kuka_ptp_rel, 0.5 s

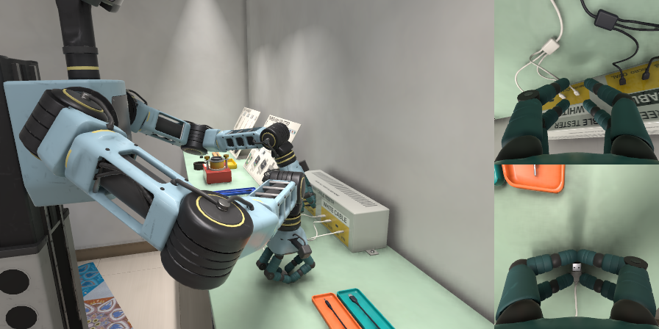R joints 54 42 -73 102 -118 87 49, 445 -161 -2, 0 0 -100, -99 -13 0, 0, tips 19 -6 109, 19 7 109, -19 11 109, -19 -12 109. L joints 58 26 -62 86 -130 76 116, 591 74 78, 38 -18 -91, 42 91 0, 19, tips 19 18 131, 19 -18 131, -19 -18 131, -19 18 131. Torso joints 663. Base. Camera 230 -763 430, 21 95 -25, 97 -22 -3

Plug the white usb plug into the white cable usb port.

R: PTP_REL {A1 0.56, A2 0.23, A3 0.42, A4 0.73, A5 0.60, A6 0.88, A7 0.25}
R: SET_thumb({thumb_x 0.0, thumb_y 0.7, thumb_z -0.9})
R: SET_index({index_x 0.0, index_y 0.7, index_z -1.2})
R: SET_middle({middle_x 0.0, middle_y -6.0, middle_z -1.4})
R: SET_ring({ring_x 0.0, ring_y 5.9, ring_z -1.2})
L: PTP_REL {A1 -2.33, A2 0.57, A3 -2.58, A4 8.54, A5 2.47, A6 -0.68, A7 -7.23}
L: GRIP(18.9)
